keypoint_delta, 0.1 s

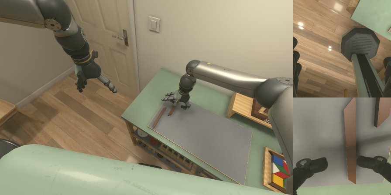R 207 676 412, -1 100 0, -84 -1 55, 40, tips 0 -30 129, 23 102 129, 0 28 130, -23 102 130. L -219 412 342, 0 100 0, 99 0 -17, 126, tips 0 76 145, 23 -74 147, 0 -74 147, -23 -74 147. Base. Camera 732, 0 82 58, 100 0 0

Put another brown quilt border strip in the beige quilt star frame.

R487500508504500498496500503t500501500i500500500m500500500r500500500 L500500500 B500500500
